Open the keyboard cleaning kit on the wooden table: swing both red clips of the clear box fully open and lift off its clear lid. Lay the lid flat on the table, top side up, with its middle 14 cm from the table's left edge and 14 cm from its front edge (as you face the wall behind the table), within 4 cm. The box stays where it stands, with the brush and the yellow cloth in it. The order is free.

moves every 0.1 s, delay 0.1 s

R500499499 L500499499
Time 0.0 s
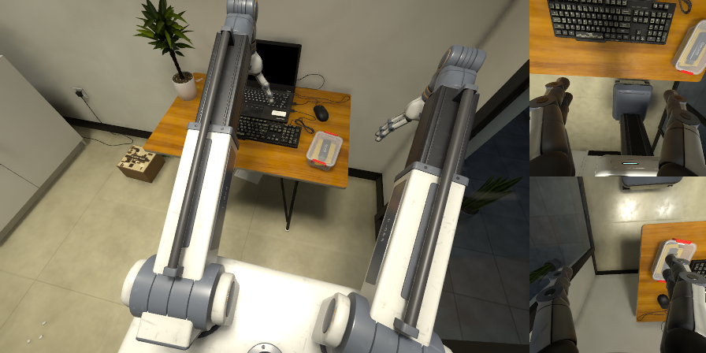C557 R607633371499600500403499523126t500425646i512574647m488574647e597578349 L487622408499600500597500477126t500575645i512426647m488426647e483568385

Rt500498499i500503499m500503499
Rt500490494i500510495m500510495
R499498499t500481487i500520488m500520488
Rt500477483i500524484m500524484
Rt500482485i500520486m500520486 L499498499
hold
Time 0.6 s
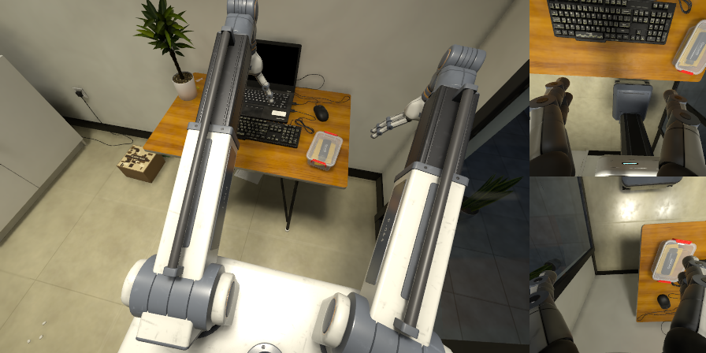C557 R607633371499600500403499523126t500402629i512598632m488598632e597578349 L487623408499600499597500477126t500575645i512426647m488426647e483569385

Rt500496496
hold
Rt500500501i500499500m500499500
R497501501500503500500t500509508i500489506m500489506
R493504504500508500500t500512510i500487508m500487508
R489507507500512500500t500512509i500487508m500487508
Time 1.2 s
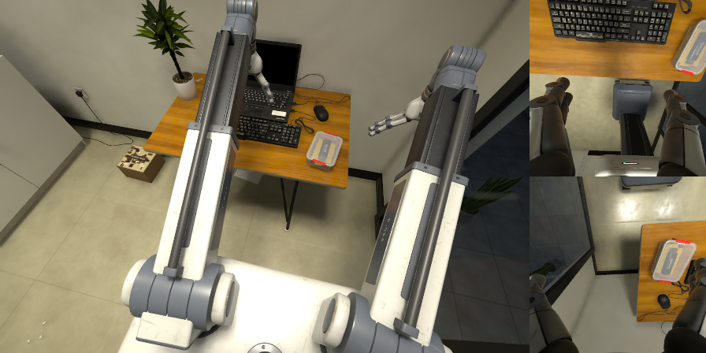C557 R606634372499600500403499526126t500402630i512595633m488595633e596579350 L487622408499600500597500477126t500575645i512426647m488426647e483568385

R487510510500516500500t500504503i500498502m500498502
R485511512501518500500t500513507i500490505m500490505
R484512512501519500500t500503503i500496503m500496503
R484511511500518500500t500502502i500496503m500496503
R484511511500518500500t500499499i500501500m500501500
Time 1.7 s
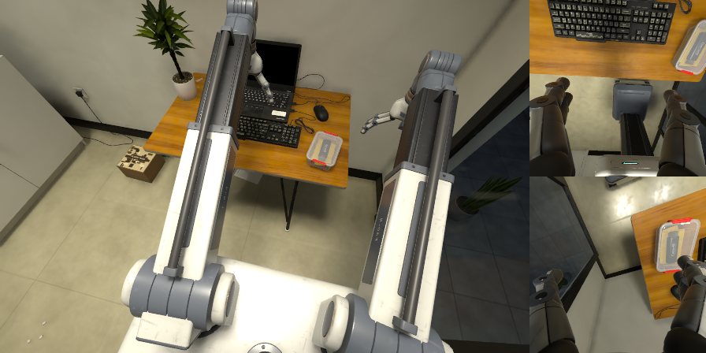C557 R600639377499600500414499551126t500416639i512584640m488584640e591583354 L487622408499600500597500477126t500575645i512426647m488426647e483568385

R484511512500518499500t500515506i500488505m500488505
R484512511500518500500t500501500i500499500m500499500
R484511511501519500500t500507504i500494503m500494503
R484511511501519500500t500512505i500490504m500490504
R484511512500518500500t500516506i500487505m500487505
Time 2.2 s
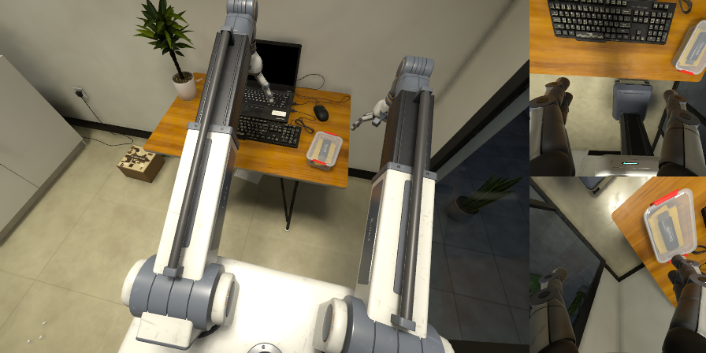C557 R591646383500600500435500576126t500420641i512580642m488580642e584589360 L487622408499600499597500477126t500575645i512426647m488426647e483568385

R485511512500518500500t500491496i500507497m500507497
R485511512501518500500
R484512511501518500500
R484511511500518500500t500494497
R484511511500518500500
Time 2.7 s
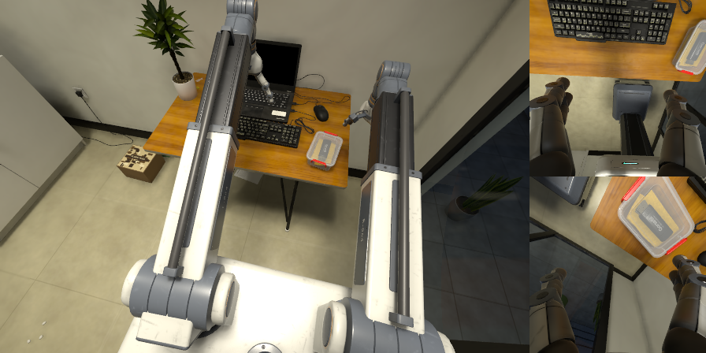C557 R582653390500600500467500594126t500416640i512583641m488583641e576595367 L487622408499600500597500477126t500575645i512426647m488426647e483568385

R485511511501519500500
R484512511501519500500
R484511512501518500500
R484511512500518500500
R485511511500518500500
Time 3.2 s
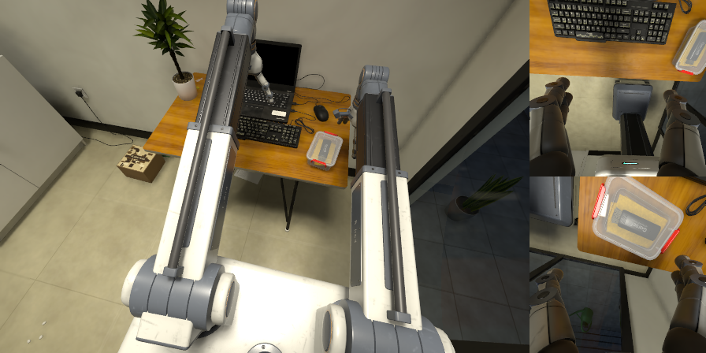C557 R574660397500600500500500600126t500415639i512583641m488583641e569601373 L487622408499600499597500477126t500575645i512426647m488426647e483568385

R485511511501518500500
R484511512501518500500
R484511512501518500500
R486510510500516500500
R489508507500513500500
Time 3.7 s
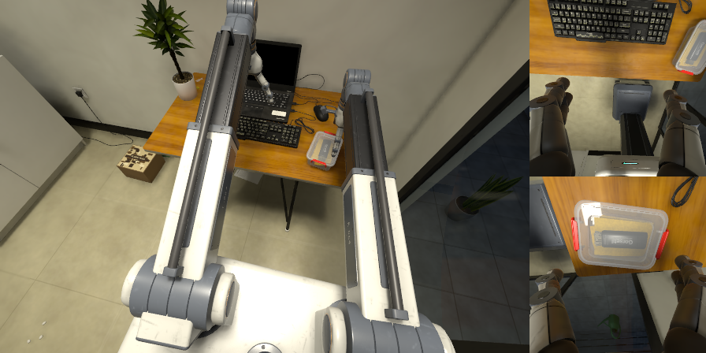C557 R567666403500600500530500596126t500415639i512583641m488583641e564606378 L487622408499600499597500477126t500575645i512426647m488426647e483568385

R493504504501509500500
R497501501
hold
hold
hold
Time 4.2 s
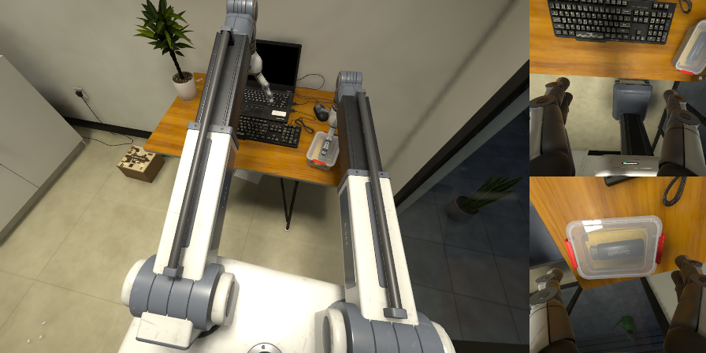C557 R564669405500600500542500591126t500415639i512583641m488583641e561608380 L487622408499600499597500477126t500575645i512426647m488426647e483568385

hold
R500498499
R500497498
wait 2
R500498499
hold
R499501499
R497510499
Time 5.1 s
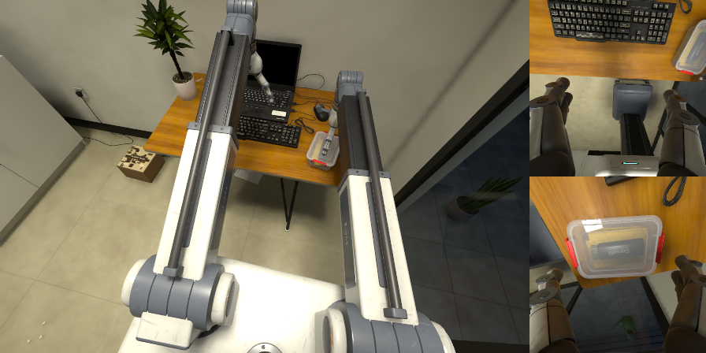C557 R564668405500600500542500591126t500415639i512583641m488583641e561607380 L487622408499600499597500477126t500575645i512426647m488426647e483568385

R495520499
R495524500
R495524500
R497518499
R499513499
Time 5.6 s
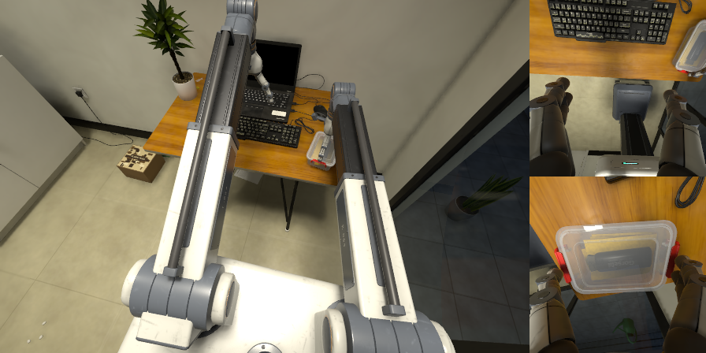C557 R562679405500600500542500591126t500415639i512583641m488583641e560616380 L487622408499600499597500477126t500575645i512426647m488426647e483568385

R500509499
R500508499
R500508499t500503502
hold
Rt500508504i500495502m500496502
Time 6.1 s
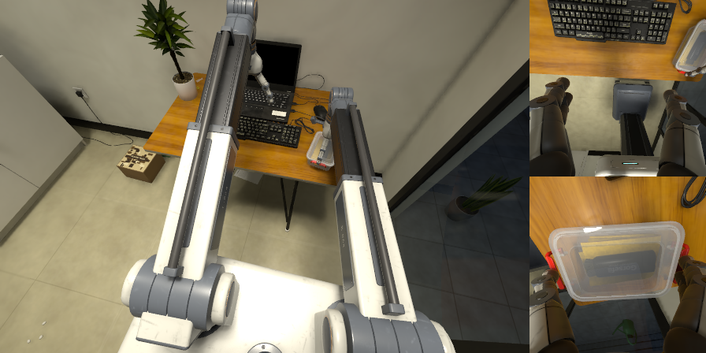C557 R562682406501600501542499591126t500410636i512588638m488587639e559620380 L487622409500600500597500477126t500575645i512426647m488426647e483569385

Rt500513506i500491504m500491504
Rt500518509i500487506m500487506
Rt500524511i500482508m500482508
Rt500534512i500475509m500475509
Rt500531511i500478508
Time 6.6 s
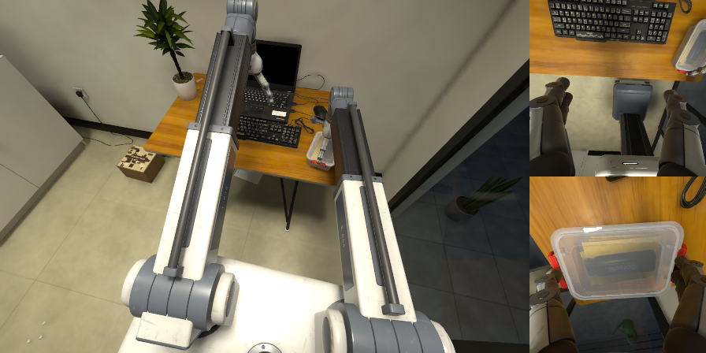C557 R562681406500600501542499591126t500418641i512582641m488582641e560619381 L487622409500600500597500477126t500575645i512426647m488426647e483569385

R500510499t500526508i500480507m500480507
R501514500t500510503i500496502m500496502
R501517501t500491494i500512494m500512494
R501518500t500482488i500520489m500520489
R501516500t500483488i500518489m500518489
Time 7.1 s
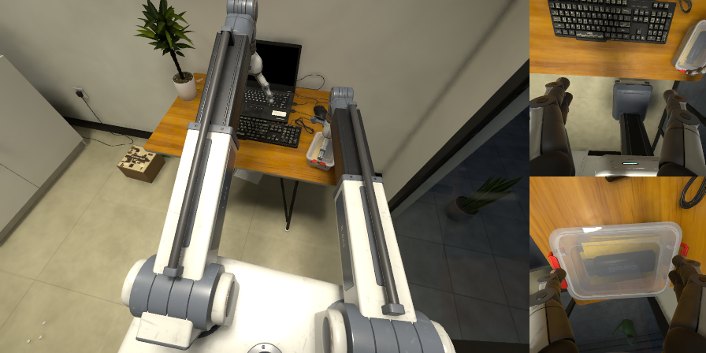C557 R562683406500600501542499591126t500409635i512588638m488588638e560620381 L487623409500600500597500477126t500575645i512426647m488426647e483569386

Rt500490492i500512491m500513491
R501498499500500500500i500505497m500505497
R500490499t500498498i500499501m500498501
R500484499t500506504i500494504m500492505
R500476499t500503503i500499501m500499501
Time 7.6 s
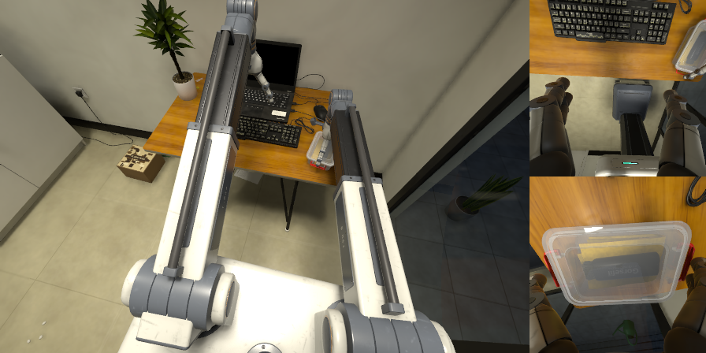C557 R562683405500600500542500591126t500401628i512595633m488595633e559620380 L487622408499600499597500477126t500575645i512426647m488426647e483568385

R500473499t500506505i500496503m500496503
R500481499t500499500i500503498m500503498
hold
Rt500498499
hold
R500498499500498500500t500507506i500495503m500494504
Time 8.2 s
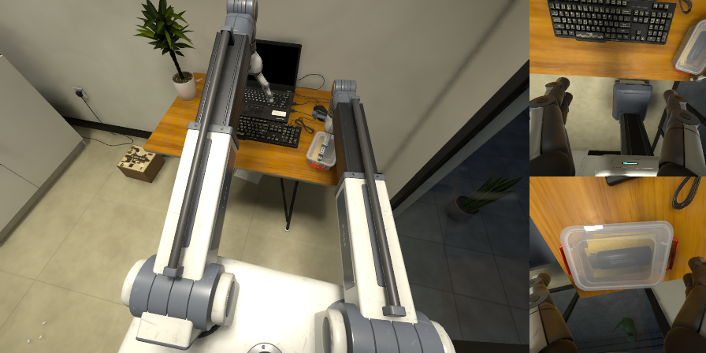C557 R562676405500600500542500591126t500403630i512596633m488596633e559614380 L487622408499600499597500477126t500575645i512426647m488426647e483568385

R502495500500495498500t500514510i500488507m500488508
R504492501501491495500t500514510i500489507
R506489502501488493500t500514509i500490507m500490507
R507488502500485492500t500511507i500489508m500487508
R509490503500484492500t500511504i500488507m500487506
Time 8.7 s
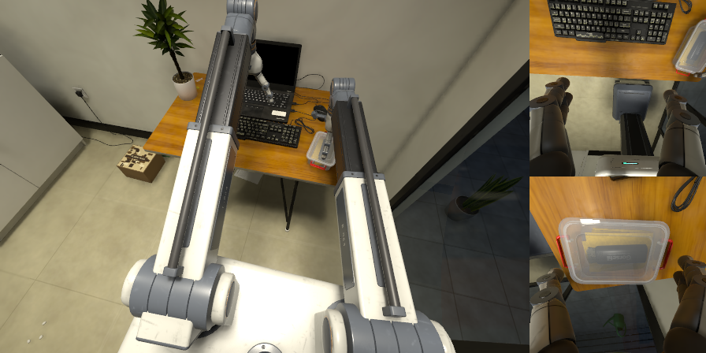C557 R563673406506600501531497595126t500417641i512585640m488585640e558612380 L487622408499600499597500477126t500575645i512426647m488426647e483568385

R511492504501484492500t500509502i500486505m500486504
R513494505501484492500t500507501i500485502m500488502
R515495505501484492500t500502500i500488500m500487500
R516497505501485491500t500501500i500489500m500489500
R516498506501485491500t500504500i500496500m500496500
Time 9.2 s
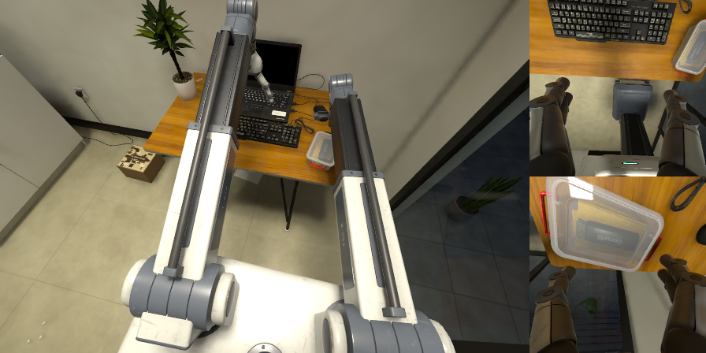C557 R571670409520598507499494600115t500430646i512563647m488562647e557610380 L487622408499600499597500477126t500575645i512426647m488426647e483568385

R516499506501484492500t500510500i500495500m500496500
R516500505501484492500t500511500i500496500m500497500
R516502505501485492500t500503500i500498500m500498500
R514506504501488493500t500509502i500490501m500490501
R509512502500493496500t500501500i500499500m500499500
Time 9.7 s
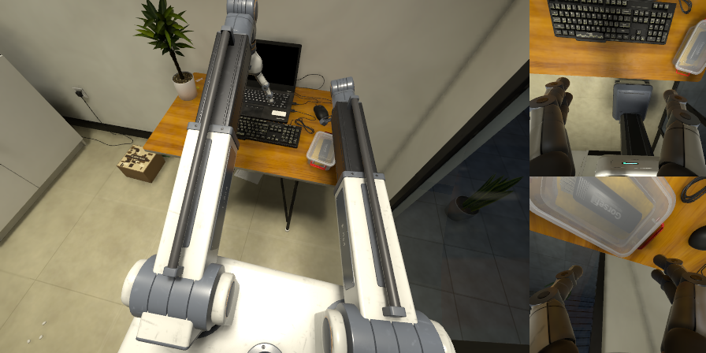C557 R579670413531594514473494596099t500440646i512557647m488557647e558612379 L487622408499600499597500477126t500575645i512426647m488426647e483568385

R504516500500497498500t500502499
R501518500t500507500i500495500m500495500
R500518499t500499499i500501499m500502499
R500516501t500499500i500502500
R501514502t500497499
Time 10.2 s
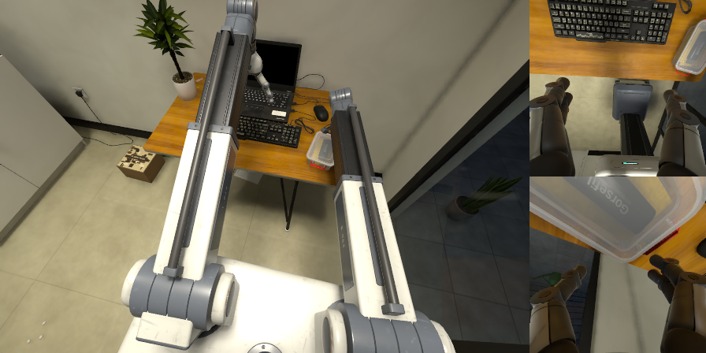C557 R581680414533593517466495594090t500445646i512552647m488552647e559622379 L487622408499600499597500477126t500575645i512426647m488426647e483568385

R501512501i500502500m500502500
R500512499
R498512496
R498510495
R498507495
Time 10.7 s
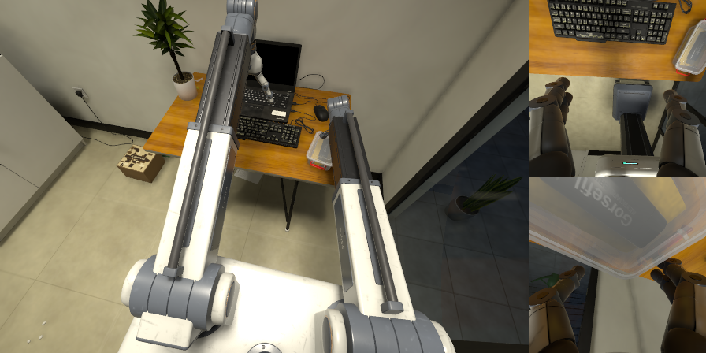C557 R581687414533593516467495594095t500444645i512555647m488556646e559628378 L487622408499600499597500477126t500575645i512426647m488426647e483568385

R499503498
R501499502
R503491506
R504479507
R502468505
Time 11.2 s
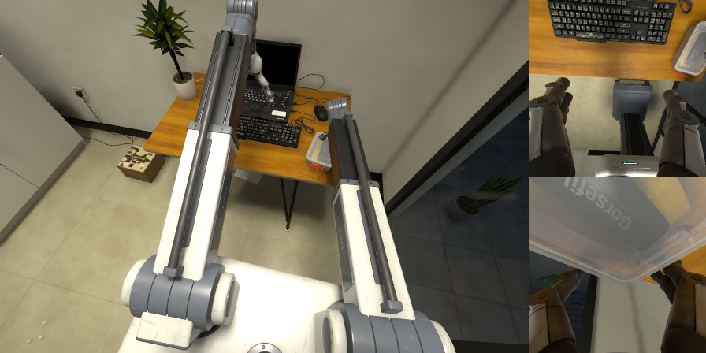C557 R582687415533593516467495594095t500444645i512556647m488556646e560626380 L487622408499600499597500477126t500575645i512426647m488426647e483568385

R499458501
R492457496501500501500
R476468487502500502500
R461482478502500504500
R452492474503500504500
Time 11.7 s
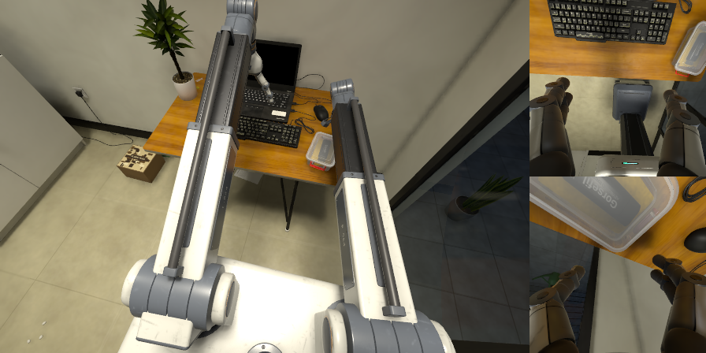C557 R576669413531593518467493594095t500444645i512556647m488556646e553611375 L487622408499600499597500477126t500575645i512426647m488426647e483568385

R451497474503501505500
R450499474503501505500
R453502475503500505500
R462511479502500504500
R475520486501500503500
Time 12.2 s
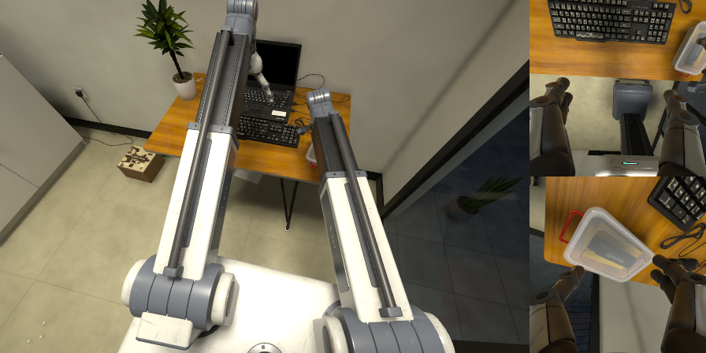C557 R550669400524594523468485594095t500444645i512556647m488556646e537612359 L487622408499600499597500477126t500575645i512426647m488426647e483568385

R488522493
R496519497
R499516497
R499514496
R499513497
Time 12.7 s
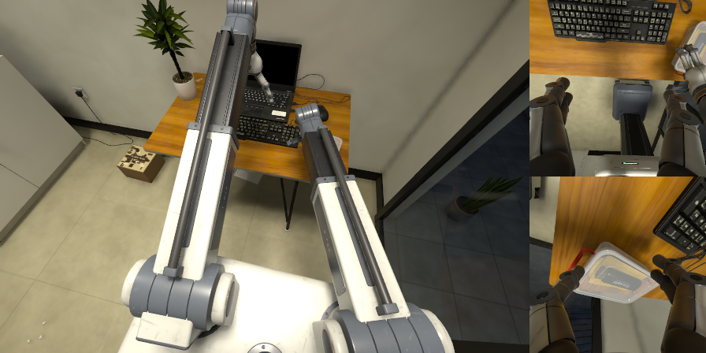C557 R546679397522595524468484594095t500444645i512556647m488556646e535619358 L487622408499600499597500477126t500575645i512426647m488426647e483568385

R500513500
R501512502
R502510503
R502507503
R501504501
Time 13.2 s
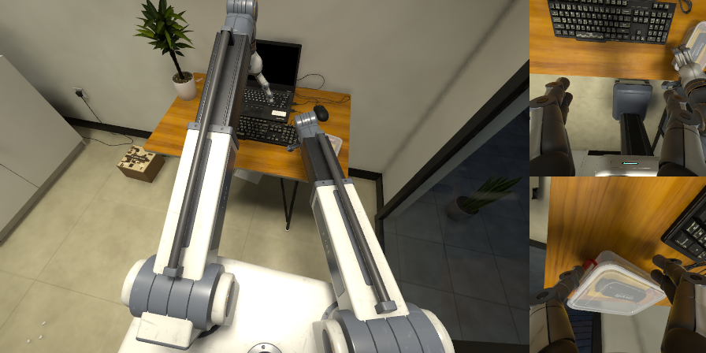C557 R546686397522595523468484594096t500443645i512556647m488556646e535625358 L487622408499600500597500477126t500575645i512426647m488426647e483568385

R500501496
R498494493t500502501
R497482492
R497469493
R499461496
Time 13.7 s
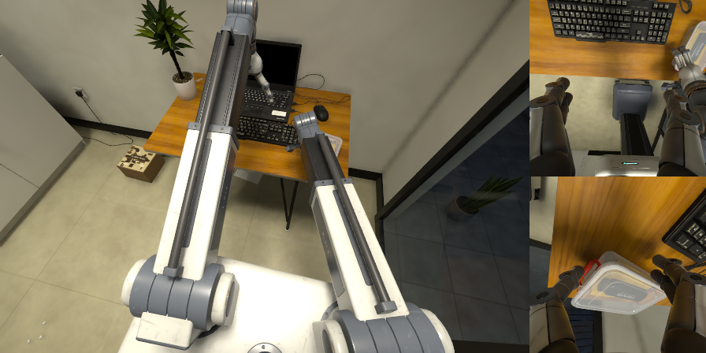C557 R545684396522595523469484594095t500444646i512556647m488556646e534623357 L487622408499600499597500477126t500575645i512426647m488426647e483568385

R500463498
R500477499
hold
hold
hold
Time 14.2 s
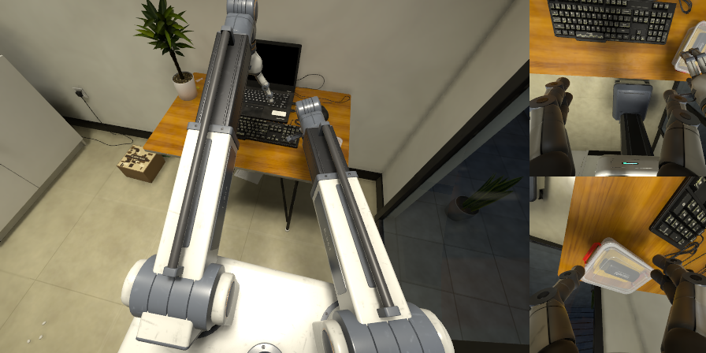C557 R545670395522595524468484593095t500444646i512556647m488556646e534612356 L487622408499600499597500477126t500575645i512426647m488426647e483568385

hold
R507490493
R516482486
R526478477499498501500
R532480472497495502500 L503500498501500500500
R537485468495492502500 L513507497504502499500
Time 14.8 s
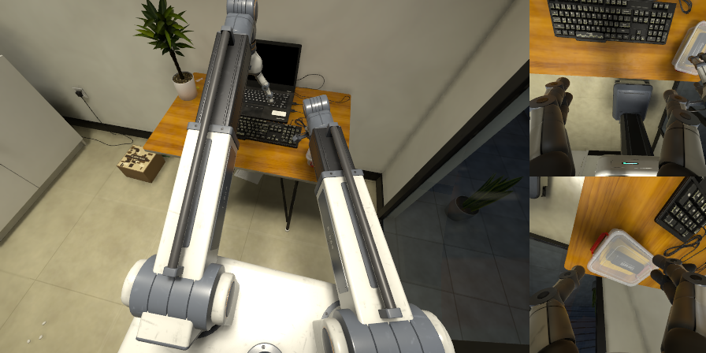C557 R552664388521595523467485593095t500444646i512556647m488556646e543606348 L487622408500600500597500477126t500575645i512426647m488426647e483569384

R538489467494490503500 L525516496508504498500
R539493467493489503500 L536525495512505496500
R539495467493489503500 L543530494515506495500
R539496467493488503500 L546531494516507495500
R540495467493488503500 L546531494516507495500
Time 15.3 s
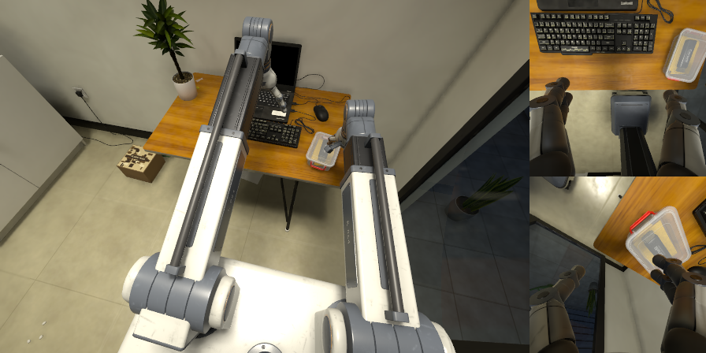C557 R572660371512598516450492586095t500444646i512556647m488556646e563602336 L503634407506598518595500469126t500575645i512426647m488426647e495582371

R539495467493488503500 L546532494516507495500
R539495467492488503500 L546532494516507495500
R538496467492489503500 L547532494515507495500
R537496469493489503500 L547531495515506495500
R531496474494491503500 L547530495513506496500
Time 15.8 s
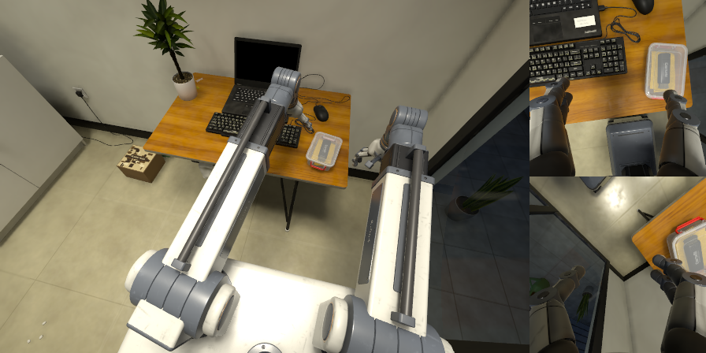C557 R592658354503600505433498574095t500444646i512556647m488556646e583600327 L528651405517589542590503457126t500575645i512426647m488426647e508601355

R523497480495493502500 L548529495511505496500
R512498489497496501500 L550526495508503497500
L550522495505502498500
L544517496503501499500
L534512497
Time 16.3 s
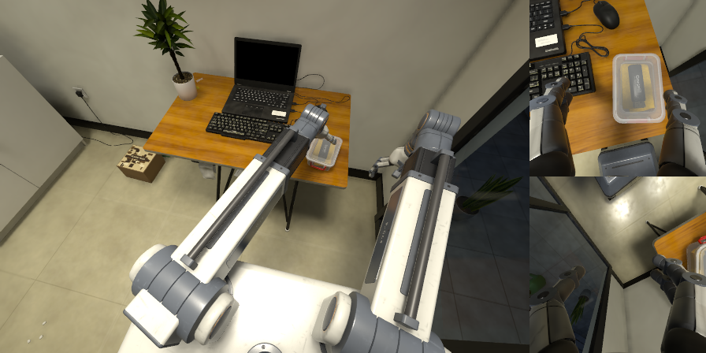C557 R600658347500600500426500568095t500444646i512556647m488556646e589599325 L554665403524581553588505452126t500575645i512426647m488426647e526615350

L518506498
L506501499
hold
hold
R500499499
hold
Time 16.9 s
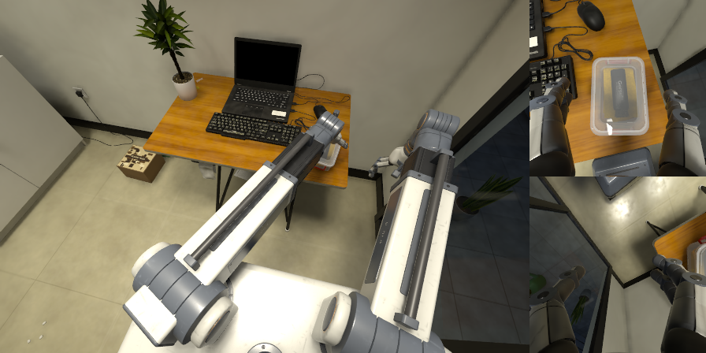C557 R600658348500600500427500568095t500444646i512556647m488556646e589599326 L561668402524581554588505452126t500575645i512426647m488426647e530616350

L498498499
L498497499
hold
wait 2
L503511504500501500500
L505523508
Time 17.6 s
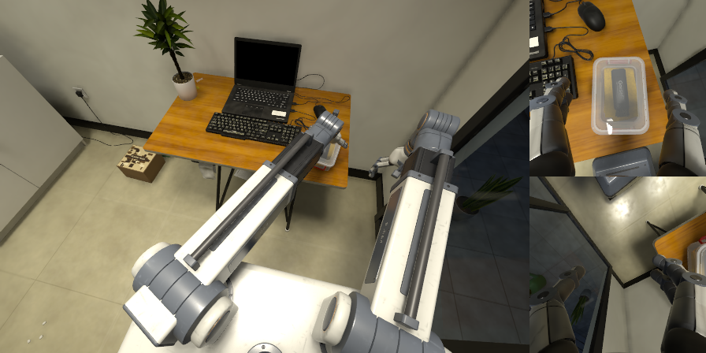C557 R600658348500600500427500568095t500444646i512556647m488556646e589599325 L560668402524581554588505452126t500575645i512426647m488426647e530617350

L505528508
L503525504
L501521501
L500517500
L499510500
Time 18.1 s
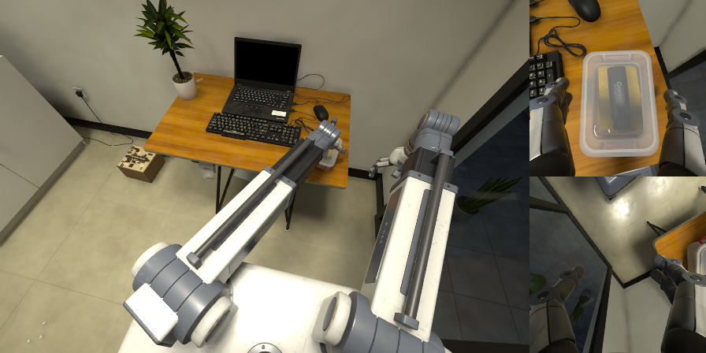C557 R600658348500600500427500568095t500444646i512556647m488556646e589599325 L562681405525581553587505452126t500575645i512426647m488426647e532628353

hold
hold
hold
Lt500492500i500509500m500509500
Lt500488500i500512500m500512500
Lt500489500i500511500m500511500
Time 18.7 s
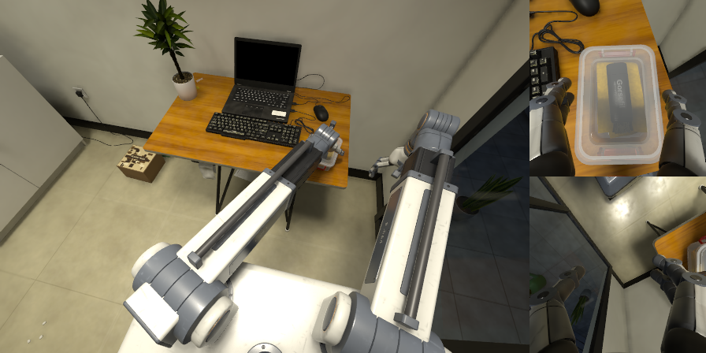C557 R600658348500600500427500568095t500444646i512556647m488556646e589599325 L562683405525581553587505452117t500568646i512434647m488434647e532629353

Lt500499500i500500501m500500501
Lt500497502i500499501m500503502
Lt500494503i500502502m500506503
L500497499
L500494499t500492501i500505500m500508501
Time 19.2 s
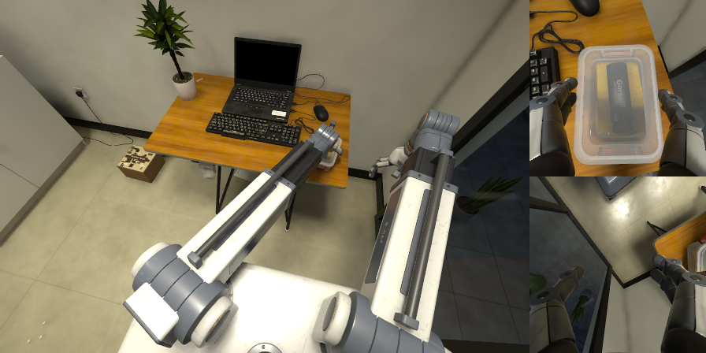C557 R600658348500600500427500568095t500444646i512556647m488556646e589599325 L562683405525581553587505452113t500566647i512437648m488434647e532629353

L500490499t500493501i500503500m500509501
L499484499
L499478499t500493501i500502500m500511502
L499474499
L500478500
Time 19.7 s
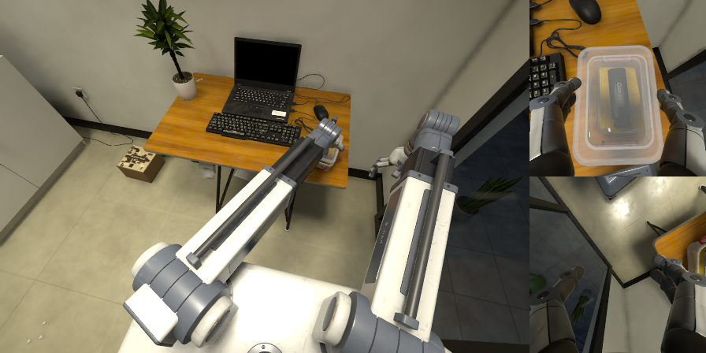C557 R600658348500600500427500568095t500444646i512556647m488556646e589599325 L562676405525581553587505452110t500565647i512441649m488434647e532624353

L500488500
hold
Lt500491501i500502500m500512502
L499499499
hold
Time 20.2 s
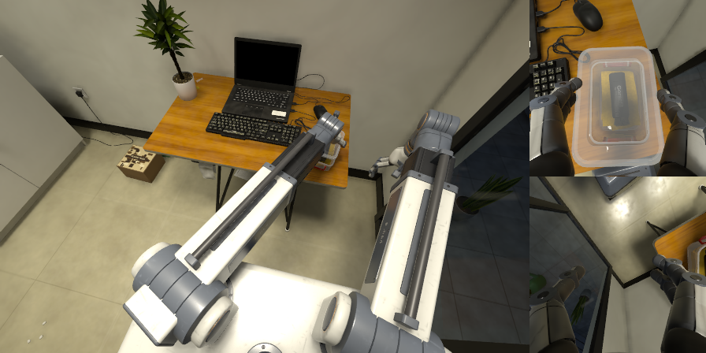C557 R600658348500600500427500568095t500444646i512556647m488556646e589599325 L562672405525581553587505452109t500564646i512443648m488434647e532619353

hold
hold
hold
L486493502
L472488505
R499498499 L457489509500499500500
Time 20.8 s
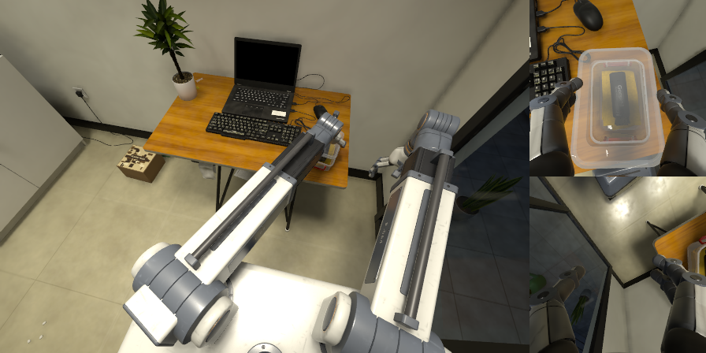C557 R600658348500600500427500568095t500444646i512556647m488556646e589599325 L559670406525581554587505452109t500564646i512443648m488433646e527618353

L450495511500498500500t500492501m500513502
L446498512499498500500
L445500512499498500500
L445500512500497501500
L446501512500497501500
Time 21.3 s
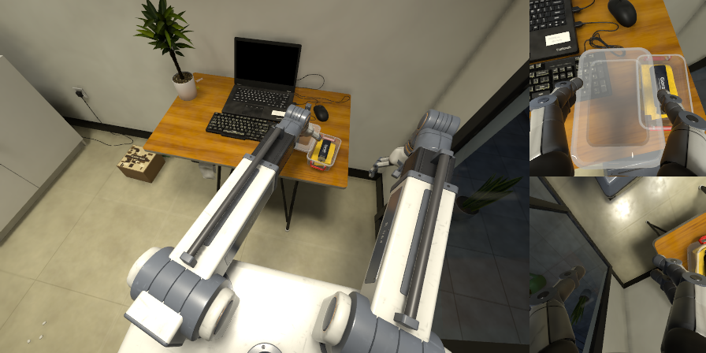C557 R600658347500600500427500568095t500444646i512556647m488556646e589599325 L536669411524581553588505454109t500565646i512443648m488434646e509617357

L446501512500497501500
L445501513
L445501512500498500500
L446501512500497500500
L446500512500497501500
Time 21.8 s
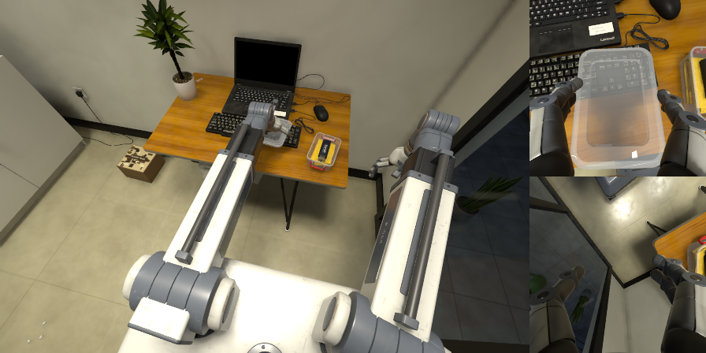C557 R600657347500600500427500568095t500444646i512556647m488556646e589599325 L504670419521581554591505458109t500565646i512443648m488434646e484618362

L446500512499497501500
L445501512
L445501512500497500500
L446501512500497501500
L446500512500497501500
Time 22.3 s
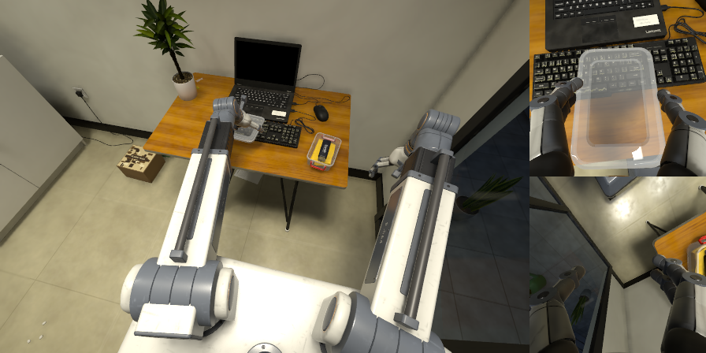C557 R600657347500600500427500568095t500444646i512556647m488556646e589599325 L476671426518582554592505462109t500565646i512443648m488434646e462618368

L446500512500497500500
L445500512500497500500
L446501512
L446501512500498501500
L446501512500497501500
